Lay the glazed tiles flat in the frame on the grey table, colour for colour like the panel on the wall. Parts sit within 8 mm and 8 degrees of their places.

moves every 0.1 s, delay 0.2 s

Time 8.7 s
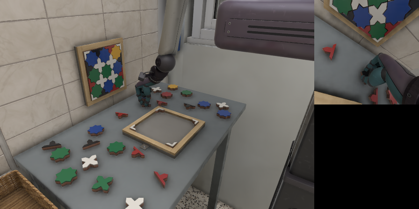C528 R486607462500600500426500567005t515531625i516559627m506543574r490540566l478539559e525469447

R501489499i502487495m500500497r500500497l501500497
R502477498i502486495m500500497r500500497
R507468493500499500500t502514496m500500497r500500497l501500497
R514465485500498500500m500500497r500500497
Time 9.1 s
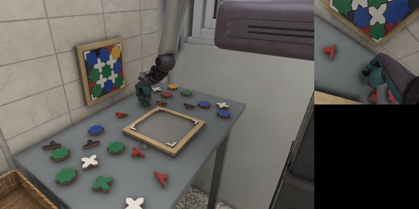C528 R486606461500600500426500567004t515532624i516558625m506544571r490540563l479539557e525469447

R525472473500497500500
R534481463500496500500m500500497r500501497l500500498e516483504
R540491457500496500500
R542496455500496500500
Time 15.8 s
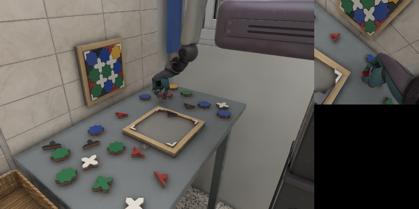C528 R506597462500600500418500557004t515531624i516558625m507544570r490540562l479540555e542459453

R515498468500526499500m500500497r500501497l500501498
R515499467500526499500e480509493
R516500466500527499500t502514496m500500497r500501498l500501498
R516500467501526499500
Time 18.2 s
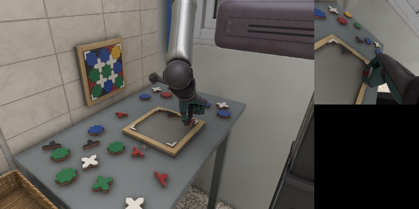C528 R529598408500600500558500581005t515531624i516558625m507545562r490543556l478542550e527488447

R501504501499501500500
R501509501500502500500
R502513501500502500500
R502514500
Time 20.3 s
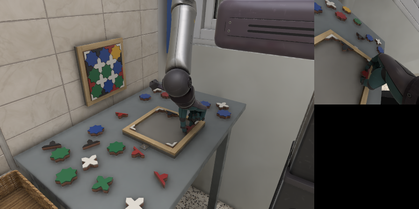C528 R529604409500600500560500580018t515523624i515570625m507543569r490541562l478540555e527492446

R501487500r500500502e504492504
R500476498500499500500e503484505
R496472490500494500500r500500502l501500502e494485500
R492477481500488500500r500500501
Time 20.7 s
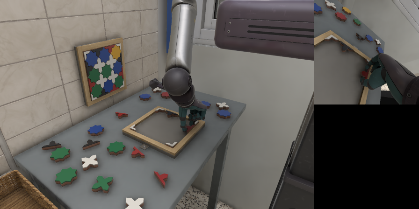C528 R529602409500600500560500580019t515523624i515571625m507543573r490540565l478539558e527492446

R488486470500482500500
R484493462500478500500
R482497457500476500500
R481499456500475500500
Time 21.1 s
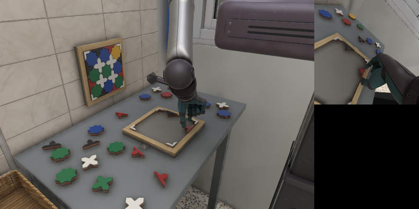C528 R527595403500600500550500587019t515523624i515571625m507543574r490540566l479539560e523488445

R482499456500475500500e460518461
R481500456500475501500e463517460
R482500455500475501500
R482500456500476500500
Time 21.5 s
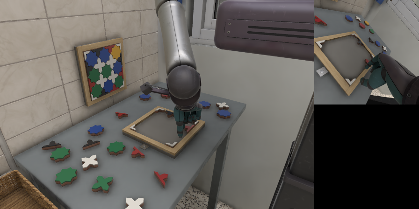C528 R521595389500600500525500597019t515523624i515571625m507543574r490540566l479539560e510493434

R482500455500476500500
R481499456500475500500
R481500455500475500500
R482501456500475500500e477507456
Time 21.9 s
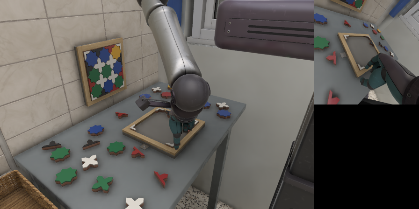C528 R515595375500600500499500600019t515523624i515571625m507543574r490540566l479539560e499497420

R483506457499475501500
R484512460499476501500
R487518469500478501500
R491522478500481500500
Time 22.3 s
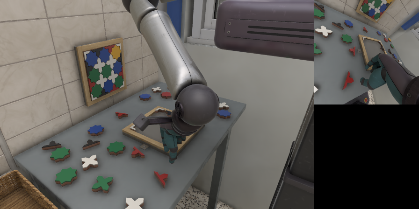C528 R509596361500600500472500596019t515523624i515571625m507543574r490540566l479539560e491500406

R496518488500487500500
hold
hold
hold
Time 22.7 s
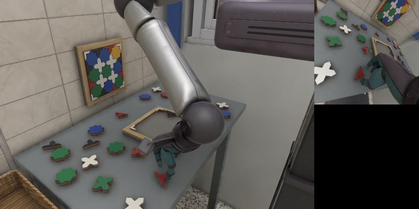C528 R506602354500600500454500589019t515523624i515571625m507543574r490540566l479539560e488502395

hold
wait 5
R502508501t500504500i500495500
R502515501500499500500
R502515501t500504500i500495500
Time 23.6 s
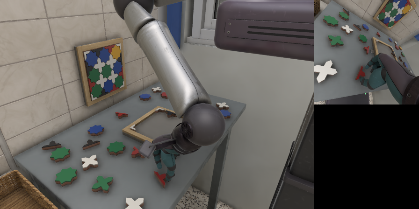C528 R506603354500600500453500588018t515523624i515571625m507543574r490540566l479539560e488502394

R501510500t500504500i500495500
Ri500495500
R501501500t500503500i501495500
Rt500503500i501495500
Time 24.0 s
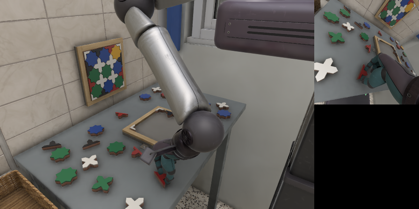C528 R506607354500600500452500588010t515529624i515564626m507543574r490540566l479539560e489504393

Rt500504500i501495500
Rt499500500i500499500
R501498500t500505499i500494498r500500499l500500499
R501489500t501511497i501489496m500500497r500500497l500500497
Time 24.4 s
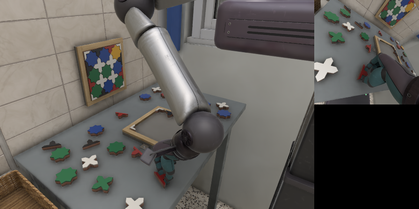C528 R506607354500600500452500588006t515531625i516560626m507543574r490540566l479539560e489504393

R501478502t502514496i502486495
R501468510500496500500i502487495m500500497r500500497l501500497
R500465520500491500500t501515495i502486495m500500497r500500497l501501498e497466521
R500472536500486500500m500500497l501501498
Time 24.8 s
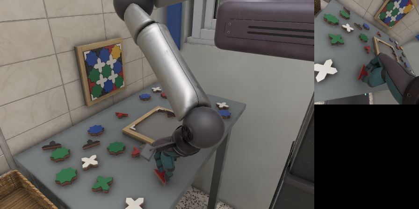C528 R506603354500600500452500588004t515532624i516558625m507543571r490540563l479539557e488503394

R499482549500484501500m500500497r500500497l500500498
R500492558500483500500t502514496m500500497l500500498
R499496561500482500500m500500497r500501497l500500498
R500498562500482500500
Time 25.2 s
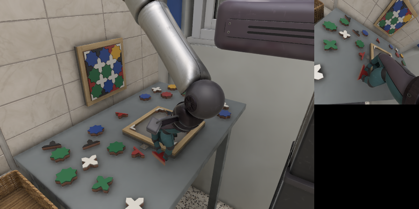C528 R505595365500600500440500580004t515532624i516559625m507544568r490540560l479540554e487492401

R499500562500482500500m500500497r500501498l500501498
R500505554500484500500
R500511543500486500500
R501510527m500501499r500501499l500501499
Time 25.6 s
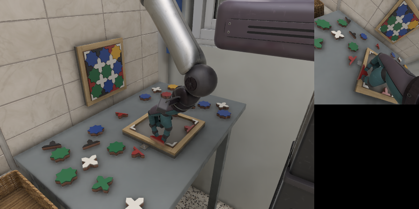C528 R503595384500600500426500567004t515532624i516558625m507544564r490541558l478541552e490479411

R501507514501495500500
hold
Rr500501499
hold
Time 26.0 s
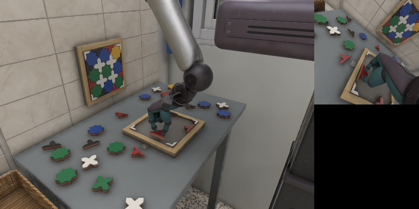C528 R503598393500600500419500559004t515532624i516558625m507545563r490542556l478542551e493475416

hold
R502504501
R502508501500501500500
R502512501
R502513500
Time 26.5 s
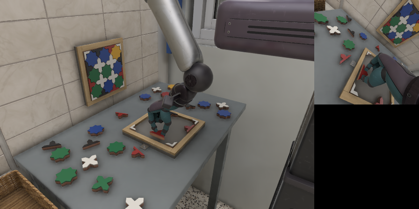C528 R503598393500600500419500559004t515532624i516558625m507545563r490543556l478542551e493476415

R502511500
R501508500
R501505500
hold
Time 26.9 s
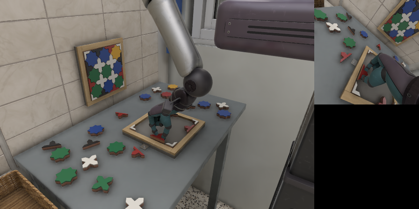C528 R503602393500600500420500560004t515532624i516558625m507545563r490543556l478542551e493480415

hold
hold
hold
Rt501507498i501493498
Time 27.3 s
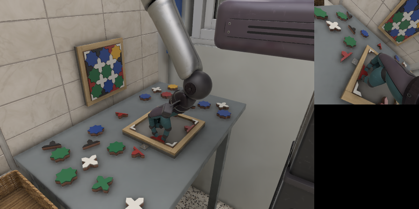C528 R503604393500600500420500560004t515532624i516558625m507545563r490543556l478542551e493481415

Rt500499500i500499500
Rt500498500i500502500
Rt500496500i500504500
Rt500491500i499511500m500500502r500499502l500499501
Rt500492500i499510500m500497504r500497503l501497503
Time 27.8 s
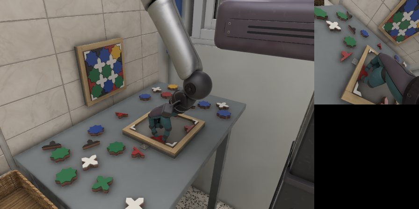C528 R503604393500600500420500560008t515530624i516560626m507545563r490543556l478542551e493481415

Rt500496500m499499507r500498506l500499504
Ri500502500m499500506r500499504l500499503
Rt500501500m500501506r500500503l501499506
Rm500500502r500500502
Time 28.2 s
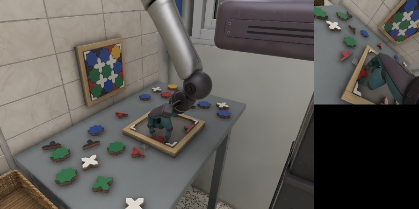C528 R503604393500600500420500560019t515522624i515571626m506543568r490540560l478540554e493481415

R501492500m500500502r500500502
R501480500m500500502r500500502
R494473495500502501500r500500502
R481474485500507501500r500500502
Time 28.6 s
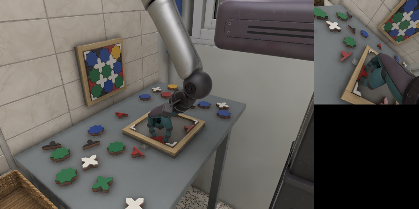C528 R503603393500600500420500560019t515523624i515571626m506543572r490540563l479539559e493481415

R466483474500511500500e492480487
R453493464499515500500
R453507463499516500500
R461520468499515500500
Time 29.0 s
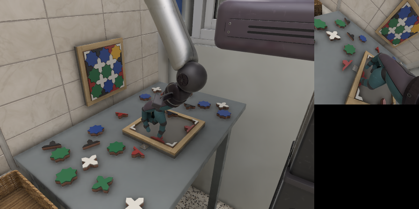C528 R497596389500600501424499565019t515523624i515571626m507543574r490540565l479539559e491473413

R474524478500511500500
R487518488500507500500
hold
hold
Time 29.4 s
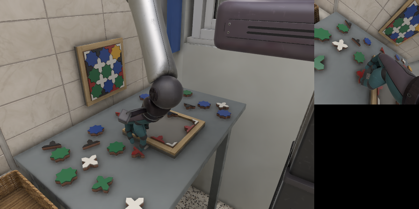C528 R485601379500600500435500576019t515523624i515571626m507543574r490540565l479539559e488477406

hold
hold
R501508500t500505500i500494500
R501515500
R501515500i500493500
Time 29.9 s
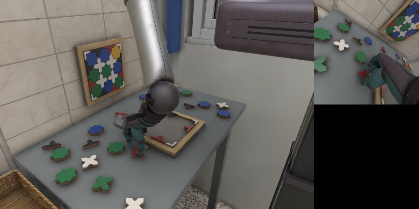C528 R484603378500600500436500577019t515523624i515571626m507543574r490540565l479539559e487479405

Rt500504500i501493500
R501504500t500504500i501493500
Rt500504500i501493500
Rt500504500i501493500
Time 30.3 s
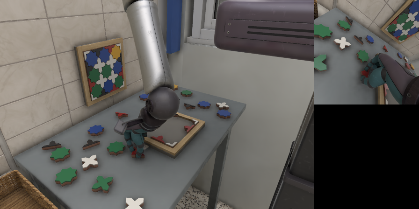C528 R484607378500600500436500577010t515528624i515563626m507543574r490540565l479539559e487482404

Rt500503499i500495498
Rt500509497i501490496m500500498r500500498l500501498
R501497500t501515495i502486494m500500497r500500497l500500497
R501482501m500500497
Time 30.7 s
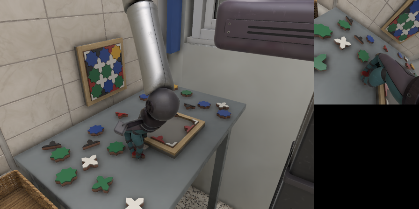C528 R484607378500600500436500577006t515530625i516558627m507543574r490540565l479539559e487483404

R503467502t502515496i503486495m500500497r500500497l501500497
R512462512500498500500m500500497r500500497
R524468524500496500500m500500497l501501498e511470523
R537479538500494500500m500500497r500500497l500500498e517479532
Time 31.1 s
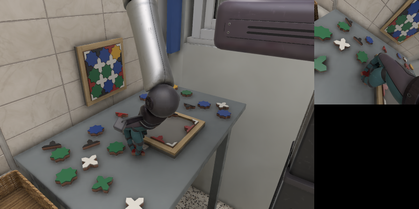C528 R484603378500600500436500577004t515531624i516557626m507543570r491540562l479539556e487479405

R546489547500493500500
R551496552500492500500m500500497r499501497l500500498
R553498554500492500500
R555499554500491500500
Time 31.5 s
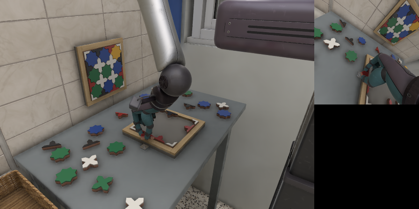C528 R493595388500600500432500574004t515531624i517558626m507544567r491540559l479539553e491471413

R555500554500492500500m500501498r500501499l500501499
R555500555500492500500
R554501553500492500500
R548506547500492500500t503514496m500501499r500502499l500501499
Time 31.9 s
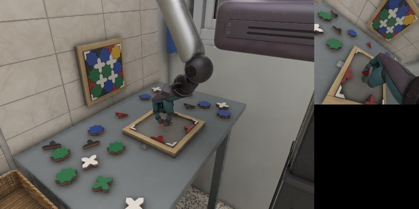C528 R508595406500600500426500567004t515531624i517558626m507544564r490541557l479540552e499471424

R539511537500493500500
R525511523
R513507512
hold
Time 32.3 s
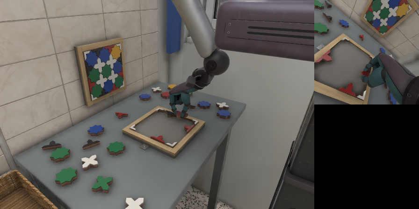C528 R522596420500600500421500561005t515531624i517558626m507545563r490542556l478541551e508472434

hold
hold
hold
hold
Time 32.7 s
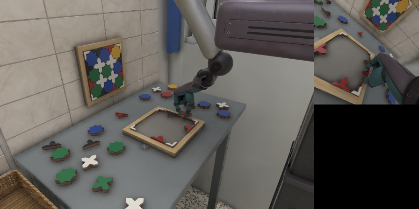C528 R526598424500600500419500559005t516531624i517558626m507545563r490543556l478541551e510474436

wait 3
R500504500499502500500
R500508501499504500500
R500512501
R501513500500503500500t503515496i501486495
R501512500
R501509499
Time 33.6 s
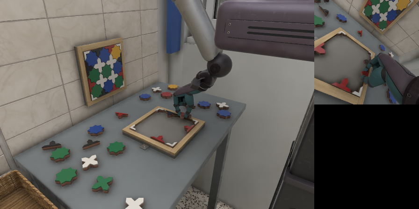C528 R526600425500600500421500561005t516531624i517558626m507545563r490543556l478541551e510476437

hold
hold
hold
R501500500
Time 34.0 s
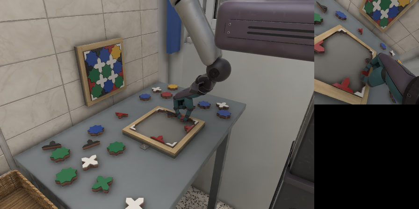C528 R526603425500600500422500562005t517532624i517558626m507545563r490543556l478541551e511479437

hold
hold
Rt501507498i501492498
Rt500501500i500499500
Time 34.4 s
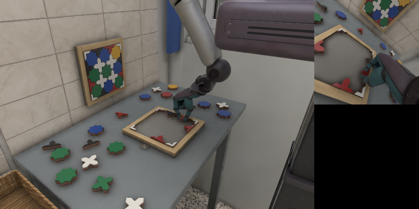C528 R526604425500600500422500562005t517532624i517558626m507545563r490543556l478541551e511479437

Rt500498500i500502500
Rt500496500i500504500
Rt500490500i499512499m500500502r500499502l500499501
Rt499491500m500497504r500497503l501498505
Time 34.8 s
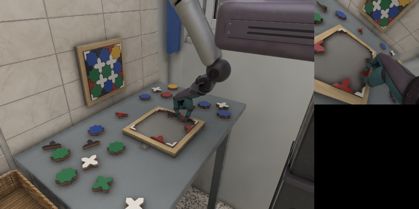C528 R526604425500600500422500562007t517530625i516560626m507545563r490543556l478541551e511479437

Rt499496500i499507499m500499506r500498506l500499504
Rm500500506r500499504l500499503
R501492499t499502500m500500506l500499504
R501480500m500500505r500500502l501499504
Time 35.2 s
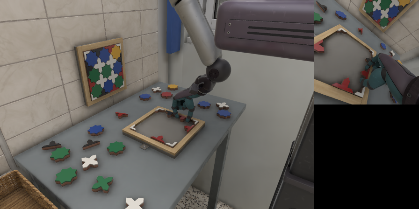C528 R526604425500600500422500562020t516522625i516571625m507543566r490540559l478540554e511479437

R503473507500499500500l501500504
R508474521m499500502r500500502
R513482537500498500500r500500502
R519490550500498500500m500500501r500500502
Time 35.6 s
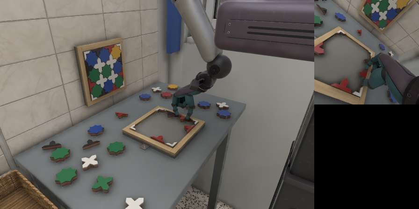C528 R526599425500600500422500562019t515523625i515571625m507544573r490540563l479539559e511475437

R521497558500497500500r500500502
R523503561
R521512555500497500500
R517522543
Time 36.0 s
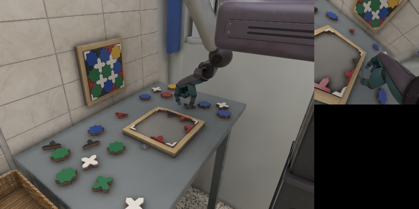C528 R530595438500600500420500561019t515523625i515571625m506544574r490540565l479539560e516467441

R511524528500498500500
hold
R503508506
hold
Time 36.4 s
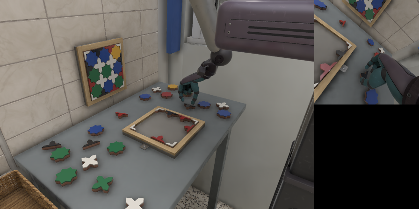C528 R535600454500600499419500558019t515523625i515571625m507544574r490540566l479539560e523470446

hold
hold
R500508499t500506500i500496500
R500515499
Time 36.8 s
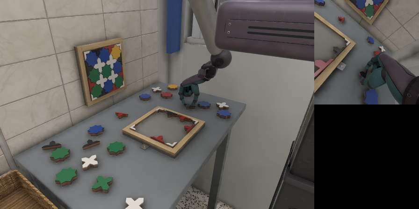C528 R536603455500600499419500558019t515523625i515571625m507544574r490540566l479539560e524472447

R500515499t500506500i500496500
Rt500505500i500496500
R501504500501500500500t500505500i500496500
Rt500505500i500496500
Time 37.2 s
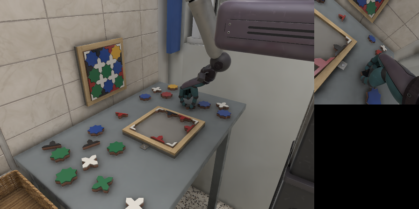C528 R536606455500600499419500558011t515530625i516567625m507544574r490540566l479539560e525475447

Rt500505500i500496500
Rt500505500i500495500
Rt500505498i500496499l500500499
R501498499t500510496i501491497m500500497r500500497l500500498
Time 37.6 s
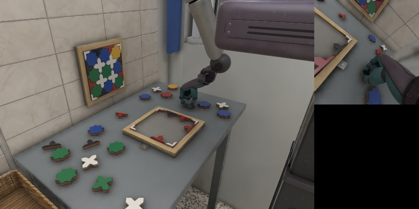C528 R536607455500600500419500558005t515534625i516564626m507544574r490540566l479539560e525476447

R501489499t501514494i502486495l501500497
R500478499500499500500m500500497r500500497
R497472497500494500500t501514495i502486495m500500497r500500497l501501497
R493471494500488500500m500500497
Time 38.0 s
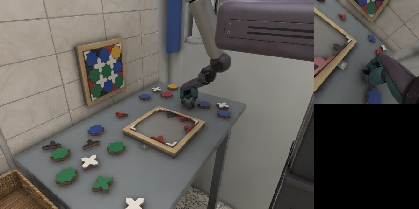C528 R536606455500600500419500558002t515536624i515562625m507544572r490540563l479539557e525476447

R487475489500482500500m500500497r500500497l500500498
R481480485500478500500m500500497r500500497l500500498
R477487481500476500500
R474493479500475500500t502514496m500500497r499501497l500501498
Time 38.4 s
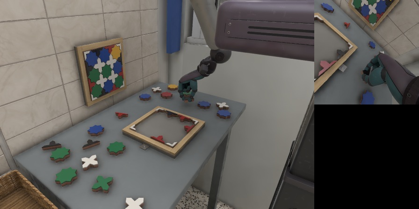C528 R533597453500600500412500547002t515536624i515562625m507544568r491540560l479540555e523468445

R473497477500475500500e477498484
R472498477500475501500m500500497l500501498e476499483
R472499477500475501500
R472499477499475500500m500501498r500502499l500501499
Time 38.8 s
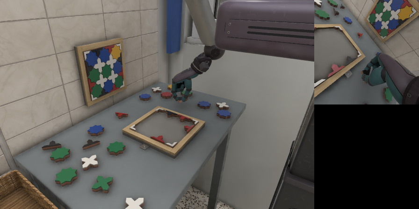C528 R525595447500600501402500522002t515535624i515562625m507544565r490541557l479541552e517465441

R472500478499475500500
R472499478500475500500
R472499478500475500500
R471499477500475500500
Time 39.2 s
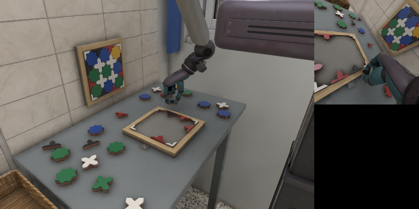C528 R516595440500600500400500495003t515535624i515562625m507545563r490543556l478542551e509464435

R472499477500475500500
R472500477500475501500
R472500478500475501500
R472500478500475500500
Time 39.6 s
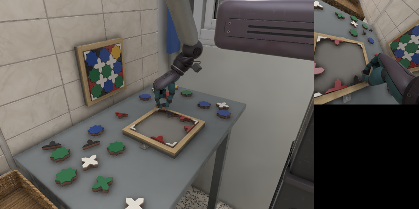C528 R507595433500600500405500468003t515535624i515562625m507545563r490543556l478542551e503463428

R472499478500475500500
R472499477500475500500
R472500478500475500500
R473502478499476500500
